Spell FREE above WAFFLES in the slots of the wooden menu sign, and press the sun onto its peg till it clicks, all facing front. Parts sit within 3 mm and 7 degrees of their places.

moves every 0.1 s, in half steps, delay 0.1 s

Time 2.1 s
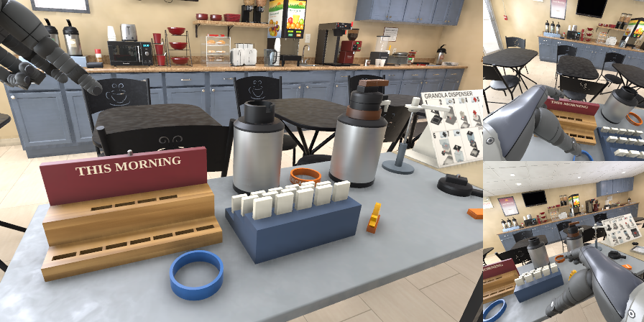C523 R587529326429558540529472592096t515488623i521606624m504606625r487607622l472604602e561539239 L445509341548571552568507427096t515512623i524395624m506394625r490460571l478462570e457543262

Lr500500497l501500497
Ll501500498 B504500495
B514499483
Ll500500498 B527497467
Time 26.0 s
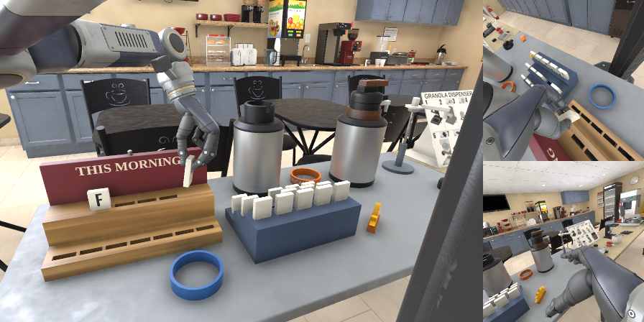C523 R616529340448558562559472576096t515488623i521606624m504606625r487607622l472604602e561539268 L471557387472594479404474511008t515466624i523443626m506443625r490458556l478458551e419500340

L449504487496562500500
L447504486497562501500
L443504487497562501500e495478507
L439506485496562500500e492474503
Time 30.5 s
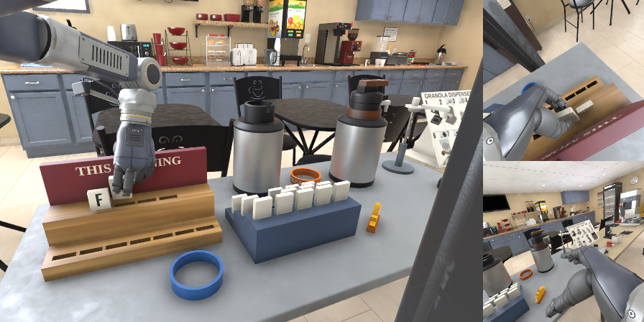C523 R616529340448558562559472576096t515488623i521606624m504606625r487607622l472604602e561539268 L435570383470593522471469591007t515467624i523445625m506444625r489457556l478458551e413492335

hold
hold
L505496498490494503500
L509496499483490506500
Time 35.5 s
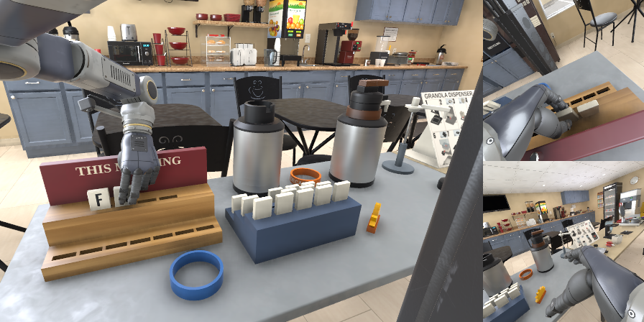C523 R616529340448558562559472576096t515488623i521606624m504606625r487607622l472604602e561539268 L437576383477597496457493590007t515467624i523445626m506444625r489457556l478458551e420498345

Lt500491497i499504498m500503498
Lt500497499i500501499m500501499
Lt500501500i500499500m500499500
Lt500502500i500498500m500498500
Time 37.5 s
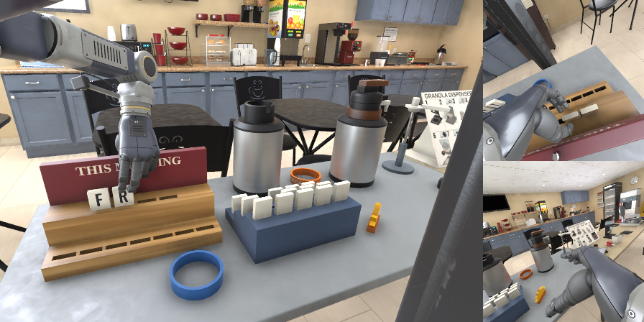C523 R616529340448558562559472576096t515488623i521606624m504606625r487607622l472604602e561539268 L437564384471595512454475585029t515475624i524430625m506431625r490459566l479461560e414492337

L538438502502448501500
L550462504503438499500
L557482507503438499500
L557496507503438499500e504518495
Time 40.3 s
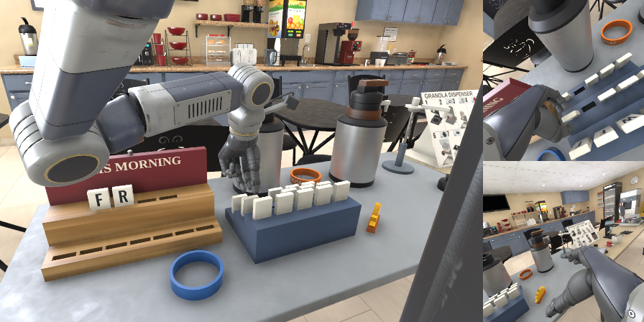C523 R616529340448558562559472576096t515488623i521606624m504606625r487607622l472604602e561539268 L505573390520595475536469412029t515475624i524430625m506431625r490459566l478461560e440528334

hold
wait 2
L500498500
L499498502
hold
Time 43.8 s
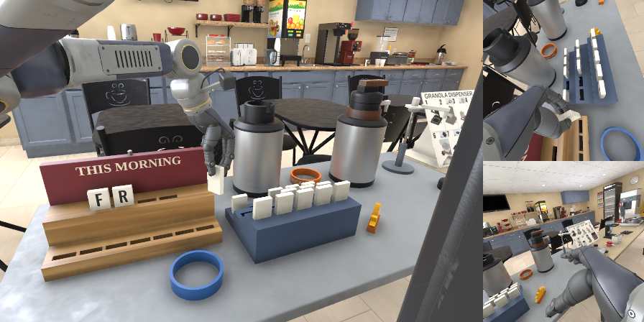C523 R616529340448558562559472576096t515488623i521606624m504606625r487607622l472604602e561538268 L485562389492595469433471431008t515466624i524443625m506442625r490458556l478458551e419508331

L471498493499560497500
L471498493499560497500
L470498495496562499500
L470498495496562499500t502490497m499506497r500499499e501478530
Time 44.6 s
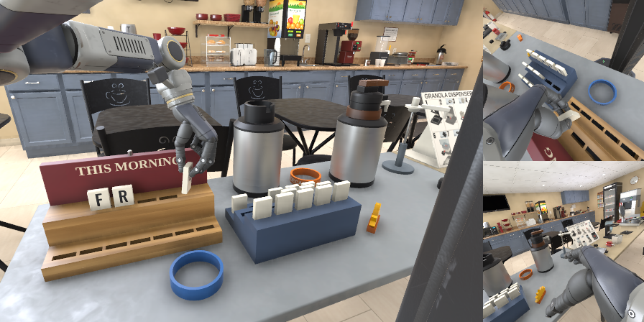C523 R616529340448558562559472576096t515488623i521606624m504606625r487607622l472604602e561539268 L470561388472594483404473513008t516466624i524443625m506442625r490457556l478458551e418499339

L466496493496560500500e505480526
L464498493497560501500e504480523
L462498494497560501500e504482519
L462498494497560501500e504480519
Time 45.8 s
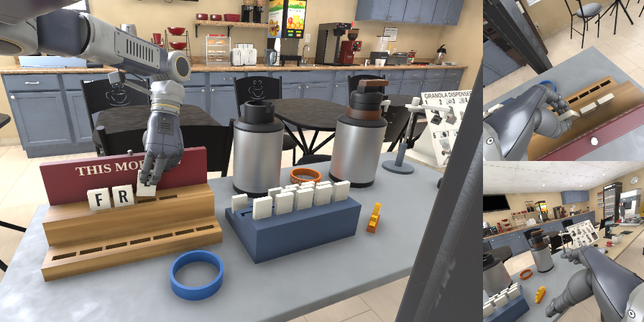C523 R616529340448558562559472576096t515488623i521606624m504606625r487607622l472604602e561539268 L449565388468594513469476592008t516466624i524443625m506442625r490457556l478458551e419490348

L501498498502500501500
hold
L501502496
L502510494500496500500
L502514494
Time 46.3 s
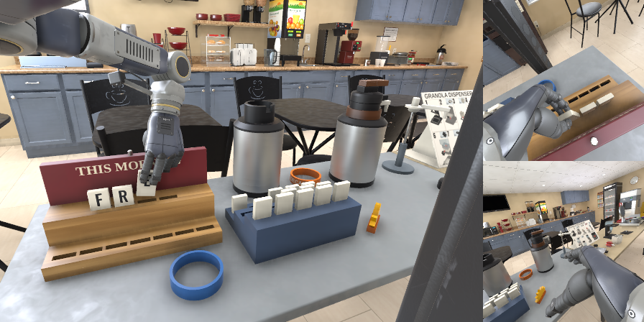C523 R616529340448558562559472576096t515488623i521606624m504606625r487607622l472604602e561539268 L449566388467594514469475592008t516466624i524443625m506442625r490457556l478458551e419490348

L501512496
L503508499
L503504499
L504502500
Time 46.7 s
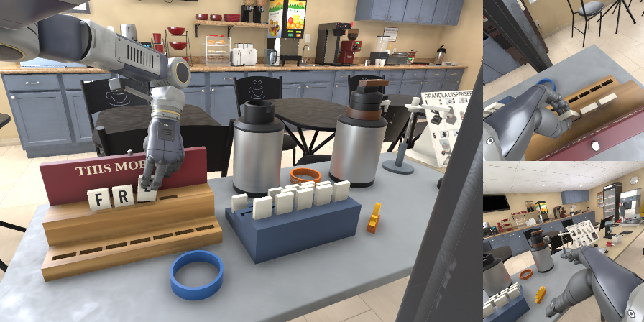C523 R616529340448558562559472576096t515488623i521606624m504606625r487607622l472604602e561539268 L449569387467594513468476591008t516466624i524443625m506442625r490457556l478458551e420492348

L504502500
L503502499501500498500
L499504497503500493500
L495504496505500487500
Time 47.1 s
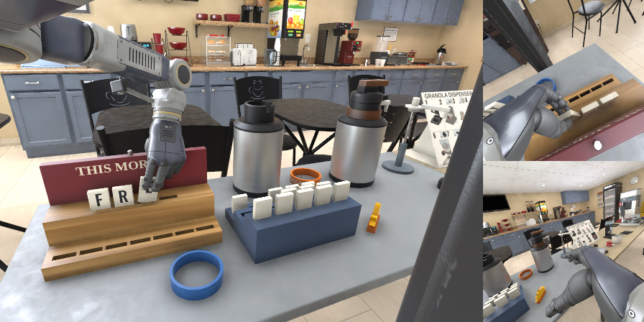C523 R616529340448558562559472576096t515488623i521606624m504606625r487607622l472604602e561539268 L449570387468594513468476591008t516466624i524443625m506442625r490457556l478458551e420493348

L490506494506502483500
L487508495505502481500
L491508496502500484500
L494510498500500489500
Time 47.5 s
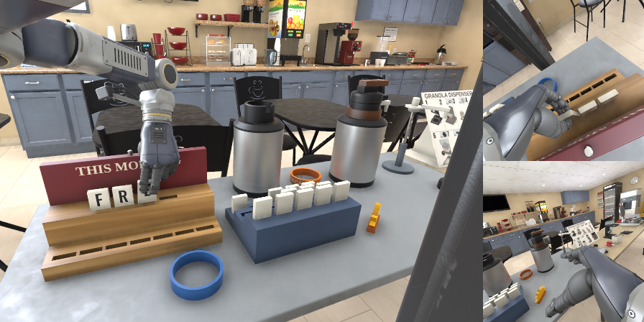C523 R616529340448558562559472576096t515488623i521606624m504606625r487607622l472604602e561539268 L448571387479596517465476591008t516466624i524443625m506442625r490457556l478458551e417494342

L497508501496500494500
L499504502
hold
L501500496
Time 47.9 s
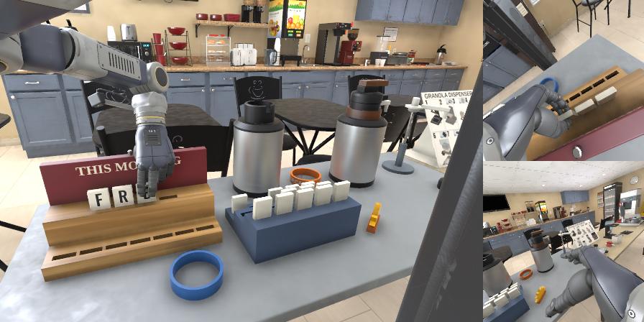C523 R616529340448558562559472576096t515488623i521606624m504606625r487607622l472604602e561539268 L447573387485598515464480591008t516466624i524443625m506442625r490457556l478458551e417496341

hold
hold
L501502498t501495499i499504499m500503499
L501502498502500501500t499500500i500500501m500499500
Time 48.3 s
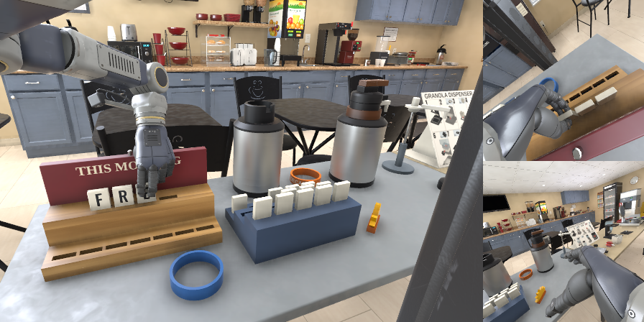C523 R616529340448558562559472576096t515488623i521606624m504606625r487607622l472604602e561539268 L447573387485598516464480591008t516466624i524443625m506443625r490457556l478458551e417496341

L501502496513500505500t500501500i500498500m500498500e490492488
L502498494522500509500t500502500i500497500m500497500
L502484494519500507500t500503499i500496499m500496500
L503464497t500508500i500490500m500492501r500501502l500501501
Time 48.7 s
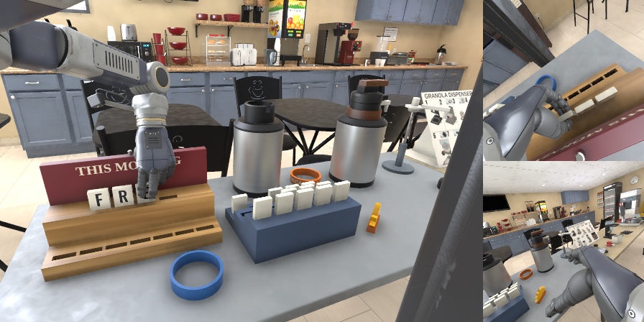C523 R616529340448558562559472576096t515488623i521606624m504606625r487607622l472604602e561539268 L447573387481595524465471589012t516468624i525441626m506441625r490457556l478458551e415495338

L505440498500492500500m500491501r500503503l501503503
L511422500500480500500t499505500i499493500r500502506l501502505
L534422500500462500500r500501504e496478505
L558434501500448500500r500500503e504486517
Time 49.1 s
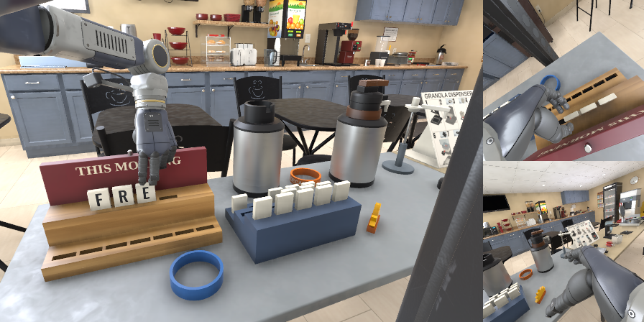C523 R616529340448558562559472576096t515488623i521606624m504606625r487607622l472604602e561539268 L448561387479594526459467585028t516475624i524432626m506432626r490460559l479461554e413490336

L574458503500442500500r500500502l500499503e511504521
L578482502500440500500r500500502e515516523
L576496503500438500500r500500502e514520518
L570502503500438500500r500500502l500500501e514520514
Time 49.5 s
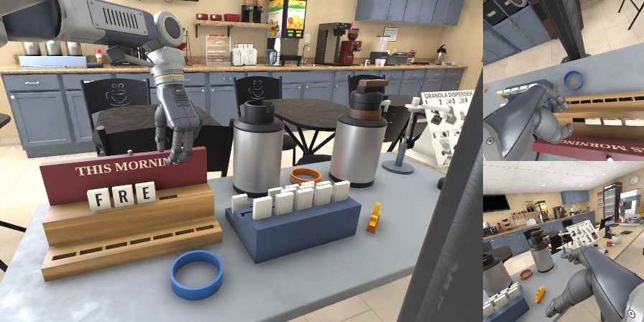C523 R616529340448558562559472576096t515488623i521606624m504606625r487607622l472604602e561539268 L462552388470594514428468561029t515476624i524431625m506431626r490460563l478460557e415490340

L566504502500438500500r500500502
L564506501500440500500r500500502l500501501
L563506503501440498500
L561506504500438500500e512518509
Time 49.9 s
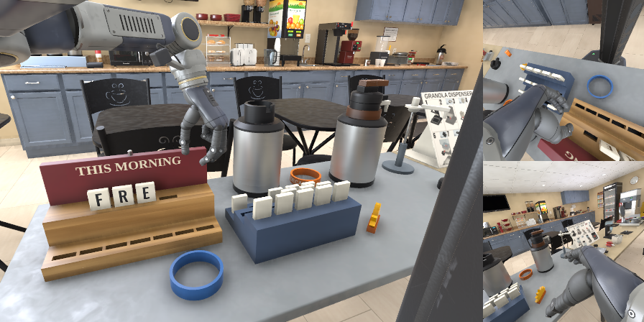C523 R616529340448558562559472576096t515488623i521606624m504606625r487607622l472604602e561539268 L477553388467594499408468522029t515476624i524431625m506431626r490460565l478460559e418495343

L559506503500438500500e512514509
L558506501501440498500e514514509
L558504501501440498500e514516509
L555504502500440500500
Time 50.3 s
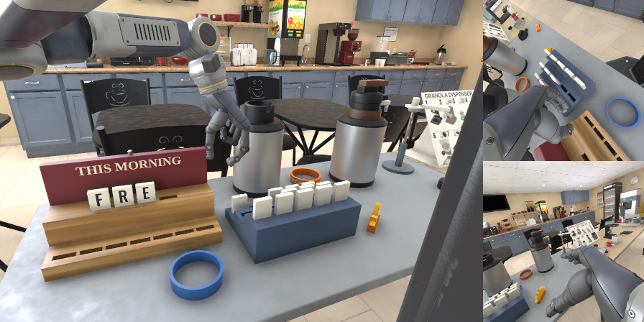C523 R616529340448558562559472576096t515488623i521606624m504606625r487607622l472604602e561538268 L490554389471594484408468479029t515476624i524431625m506431626r490460566l478461559e421499345

L557506502500440500500
L557506502501438498500
L558506501503438499500
L558506501502438501500
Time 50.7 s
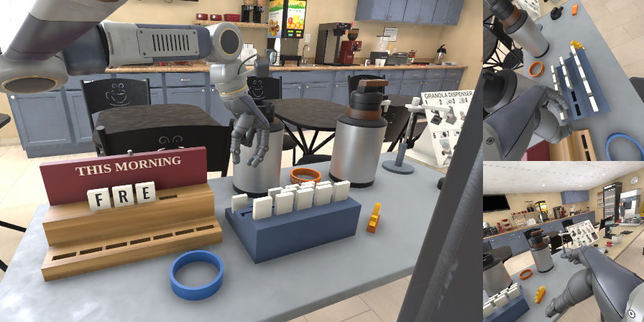C523 R616529340448558562559472576096t515488623i521606624m504606625r487607622l472604602e561539268 L503556389482594473427469440029t515476624i524431625m506431626r490460566l478461559e426503348

L558506501500438500500
L560504499501440498500e549524529
L562506500501440498500e556524532
L564506501501438498500e566526534
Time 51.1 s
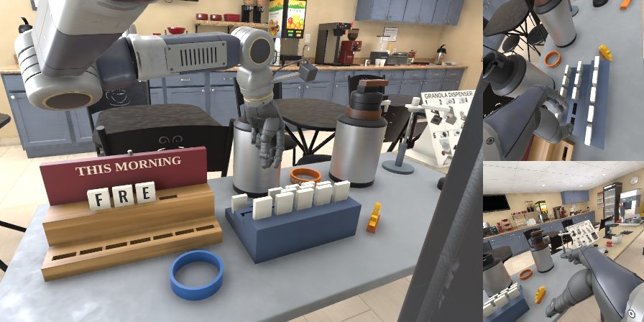C523 R616529340448558562559472576096t515488623i521606624m504606625r487607622l472604602e561539268 L517557390496595468461469413029t515476624i524431625m506431626r490460566l478461559e435509354

L569506499500438500500
L574508498500440500500
L579514500503440499500
L579520500503444499500e595516526
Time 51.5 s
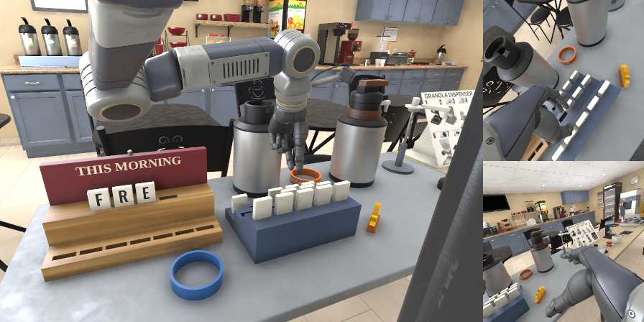C523 R616529340448558562559472576096t515488623i521606624m504606625r487607622l472604602e561539268 L532559390511595469504469405029t515476624i524431625m506431626r490460566l478461559e452515362

L561528498500458500500e573510515
L536530496500472500500
L514518497501486498500
L503504499501496498500
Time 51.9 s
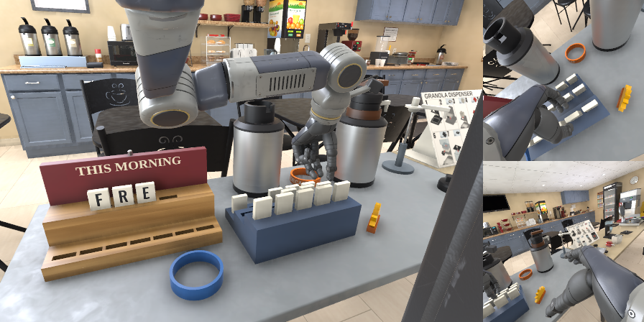C523 R616529340448558562559472576096t515488623i521606624m504606625r487607622l472604602e561539268 L546565390520595475535469411029t515476624i524431625m506431626r490460566l478461559e468518365

hold
hold
L499516497t500497500i500504500m500505499
L500532496t500496500i500505500
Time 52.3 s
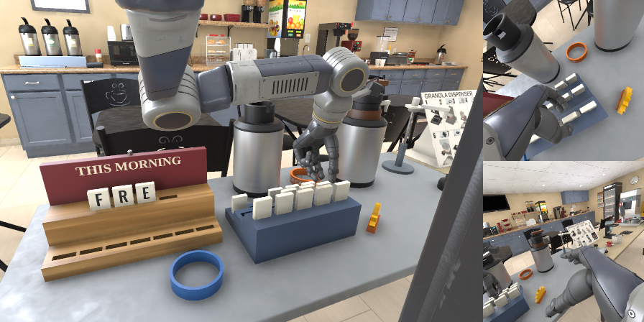C523 R616529340448558562559472576096t515488623i521606624m504606625r487607622l472604602e561539268 L547565391522595476536469412029t515476624i524431625m506431626r490460566l478461559e469519365

L500536496m500505500
L499530497t500497500i500505500m500504500
L498520499t500497500i500505500m500504500
L499510497i500505500m500505500
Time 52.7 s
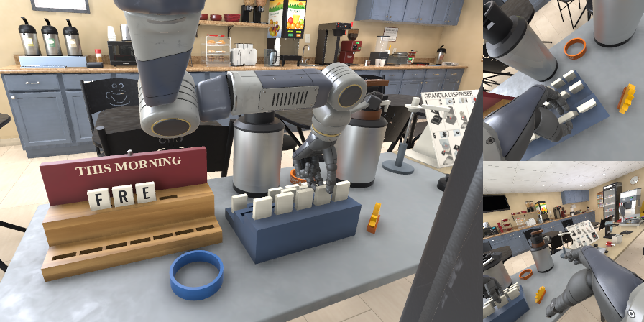C523 R616529340448558562559472576096t515488623i521606624m504606625r487607622l472604602e561539268 L547573390521595476536469412020t515472624i524436625m506436625r490460566l478461559e469521362

L499504497t500497500i500505500m501504500
Lt500497500i500505500m501504500
Lt500497500i500505500m500505500
L501496498t500501500m500505500
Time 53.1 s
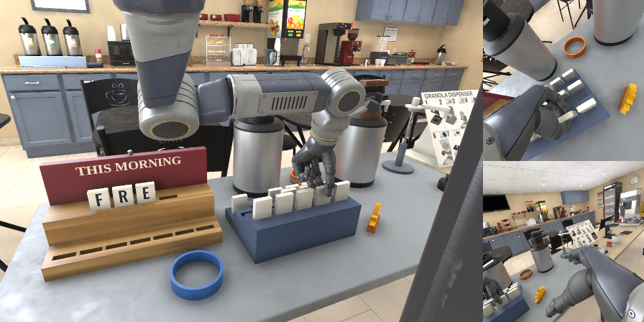C523 R616529340448558562559472576096t515488623i521606624m504606625r487607622l472604602e561539268 L547574390522595476536469412012t515469624i524442626m507441625r490460566l478461559e468522362

L501488498t500498499i500502499m500501499
L499474497t500492498i499503498m500501498r500500499l501500499e498488512
L499452497500504500500t501486497i499504498m499502498r500500497l501499497e497480518
L498434499500510500500t501487497m499504498e495476519
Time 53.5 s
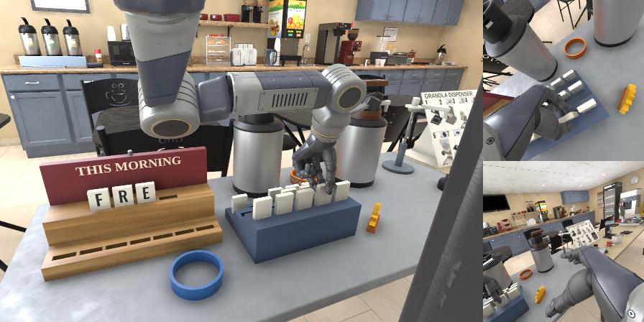C523 R616529340448558562559472576096t515488623i521606624m504606625r487607622l472604602e561539268 L547572390522595476536469412011t515470624i524444625m507443625r490460566l478461559e468521363

L494418500501530498500t501490497i499506498m499505498r500500497e481468523
L483412500501550496500i499507498m500506498r500500497l500500498e462460522
L464430499501560496500l500500498e440466507
L445454498501562498500r500500497l500500498e423476490
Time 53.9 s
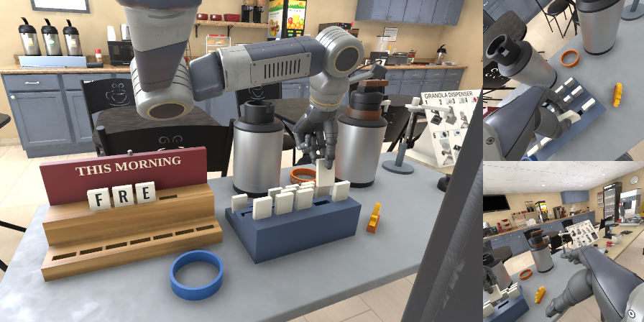C523 R616529340447558562559472576096t515488623i521606624m504606625r487607622l472604602e561539268 L545555390517595472515470406008t515466624i524444625m506443625r490460562l479460556e464514367

L436476499501562498500r500500497l500499498e418484475
L436490499500562496500e420488467
L439500498500562496500r500499497l500499498
L441504499499562497500
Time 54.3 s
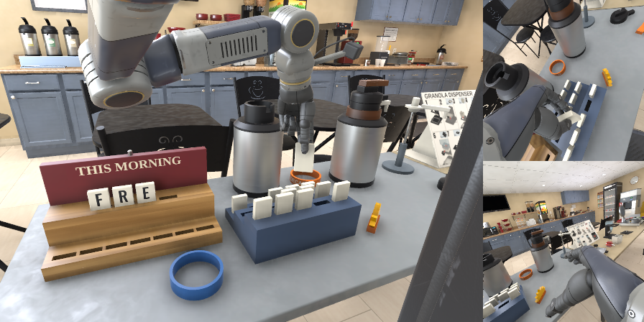C523 R616529340447558562559472576096t515488623i521606624m504606625r487607622l472604602e561538268 L532548390505595468470471409008t515467624i524445625m506443625r490460559l478459553e447510363

L444508500499562497500
L447510499499562497500
L448508497499562497500r499499499l500499499
L445508498499562497500e473484486
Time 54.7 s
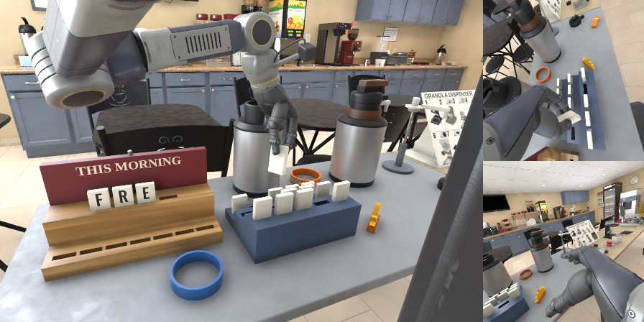C523 R616529340448558562559472576096t515488623i521606624m504606625r487607622l472604602e561539268 L519550390492594468432471433008t515467624i524445625m506443625r490459557l478459552e435508355

L445508498497562497500e479482492
L448508497497562497500i498506498r500498499
L449508498496564499500
L448508497498564499500
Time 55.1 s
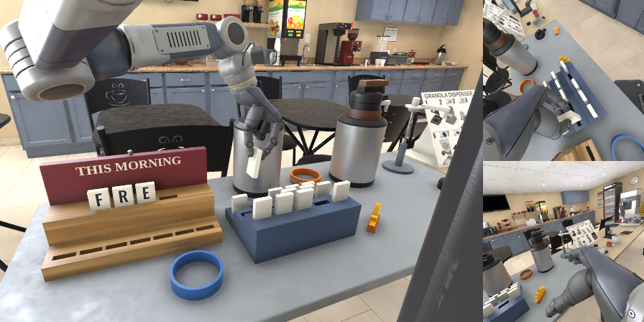C523 R616529340448558562559472576096t515488623i521606624m504606625r487607622l472604602e561539268 L506552390480594473408473471008t515467624i524445625m506443625r490458556l478458551e431505353

L448510497498562499500
L446510496496562499500e496482509
L444508496496562500500e498478512
L442508495496562500500e498480510
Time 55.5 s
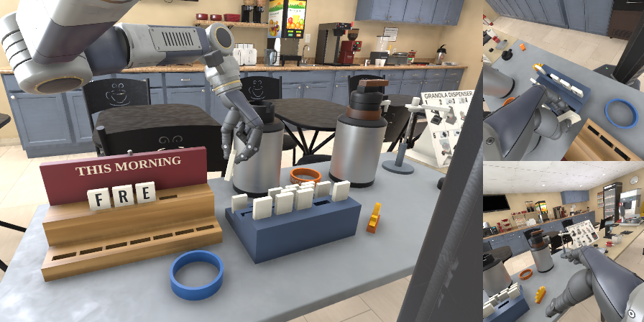C523 R616529340448558562559472576096t515488623i521606624m504606625r487607622l472604602e561539268 L494554390471594483405474517008t515467624i523445626m506443625r490457555l478458551e430502354

L442508495496562500500e498482510
L439510496497562501500e495482507
L435512497497562501500e494482504
L429512496497562503500e489480500
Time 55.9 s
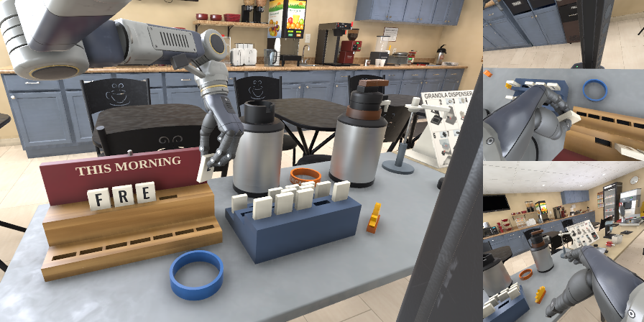C523 R616529340448558562559472576096t515488623i521606624m504606625r487607622l472604602e561539268 L481557390465594496424474559008t515467624i523445626m506443625r490457555l478458551e429498356

L424518497497560503500e487482495
L425524501497556501500e488486493
L444528502497542501500e491492495
L469528503497526501500
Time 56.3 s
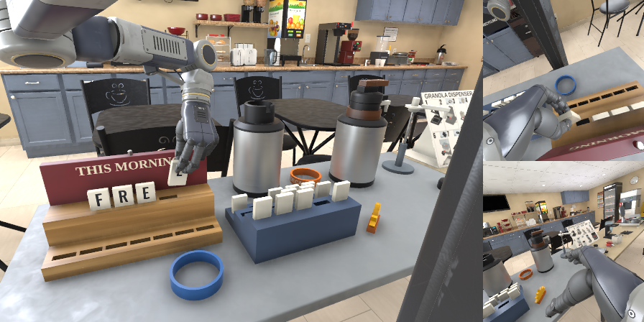C523 R616529340448558562559472576096t515488623i521606624m504606625r487607622l472604602e561538268 L464561391465593510458475587008t515467624i523445626m506443625r490457555l478458551e426495354

L488516504499514502500
hold
L501500498
hold
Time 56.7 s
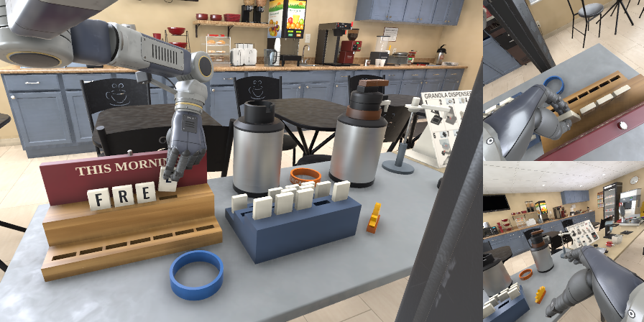C523 R616529340448558562559472576096t515488623i521606624m504606625r487607622l472604602e561539268 L460565392466593513470476592008t515467624i523445626m506443625r490457555l478458551e426495355

hold
hold
L503498497
hold
hold
